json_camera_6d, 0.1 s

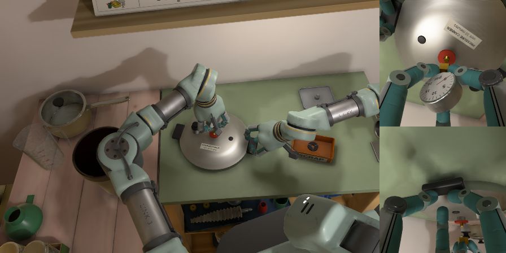R 205 48 1071, -36 21 91, -88 25 -41, 18, tips 0 -16 146, 15 8 147, -15 8 146. L 76 -7 1051, 20 45 87, -68 70 -21, 15, tips 0 17 146, 13 -6 146, -14 -7 146. Base. Camera 962, -10 -57 -82
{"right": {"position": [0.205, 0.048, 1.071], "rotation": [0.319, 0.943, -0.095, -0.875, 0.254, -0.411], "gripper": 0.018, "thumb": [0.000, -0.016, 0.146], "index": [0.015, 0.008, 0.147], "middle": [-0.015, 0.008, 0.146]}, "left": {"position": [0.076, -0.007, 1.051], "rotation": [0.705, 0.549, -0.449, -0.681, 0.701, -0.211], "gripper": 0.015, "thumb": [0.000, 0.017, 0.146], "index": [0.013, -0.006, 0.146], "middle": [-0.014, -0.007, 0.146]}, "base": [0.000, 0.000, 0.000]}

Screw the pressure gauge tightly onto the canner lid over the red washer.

{"right": {"position": [0.205, 0.051, 1.075], "rotation": [0.318, 0.943, -0.102, -0.876, 0.251, -0.412], "gripper": 0.024, "thumb": [0.000, -0.022, 0.148], "index": [0.017, 0.009, 0.147], "middle": [-0.015, 0.009, 0.147]}, "left": {"position": [0.076, -0.006, 1.054], "rotation": [0.705, 0.549, -0.450, -0.681, 0.702, -0.211], "gripper": 0.000, "thumb": [0.000, -0.001, 0.136], "index": [0.001, 0.008, 0.137], "middle": [-0.004, 0.003, 0.140]}, "base": [0.000, 0.000, 0.000]}
